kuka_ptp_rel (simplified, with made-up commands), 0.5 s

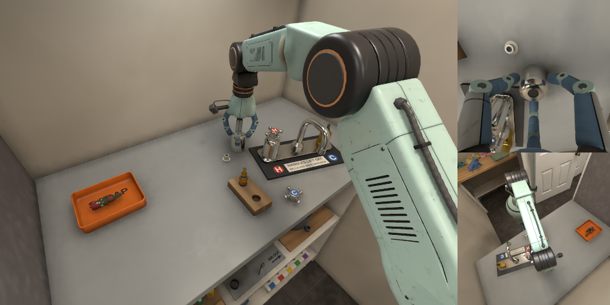R joints 16 37 63 3 70 26, 579 -166 54, 0 0 -100, 73 -68 0, 54, tips 0 -35 146, 29 18 147, -31 18 147. Torso joints 166. Base. Camera 122 237 490, 60 -48 -64, -59 -80 5

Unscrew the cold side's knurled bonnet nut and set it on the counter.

PTP_REL {A1 3.09, A2 -3.83, A3 -3.69, A4 0.44, A5 7.58, A6 10.58}
GRIP(43.8)
SET_thumb({thumb_x 0.0, thumb_y 2.5, thumb_z -0.5})
SET_index({index_x -3.8, index_y -2.8, index_z -0.9})
SET_middle({middle_x 3.9, middle_y -2.0, middle_z -0.9})
